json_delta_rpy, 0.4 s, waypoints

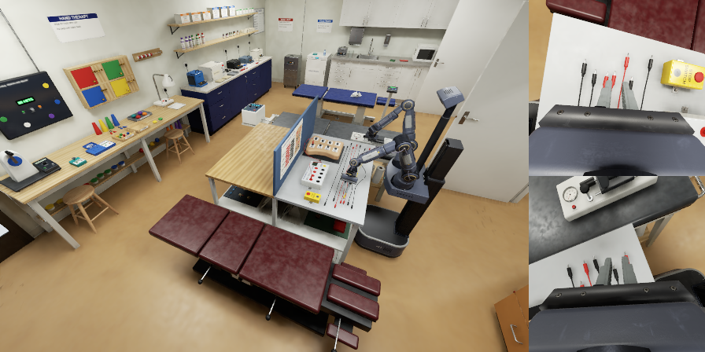R 356 -371 114, -5 -59 -81, -96 24 -11, 18. L 459 472 112, 6 48 -87, 99 9 12, 18. Base. Camera 474 1802 1270, 34 -69 -64, -90 -43 -2

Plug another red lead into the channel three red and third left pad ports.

{"right": {"position": {"x": -20.6, "y": -12.9, "z": -60.7}, "rotation": {"roll": -7.3, "pitch": 8.2, "yaw": 6.5}}, "left": {"position": {"x": -20.1, "y": 8.0, "z": -60.7}, "rotation": {"roll": 16.1, "pitch": 8.0, "yaw": -7.2}}, "base": {"forward": -0.1, "left": 0.0, "turn_left": 0.0}}
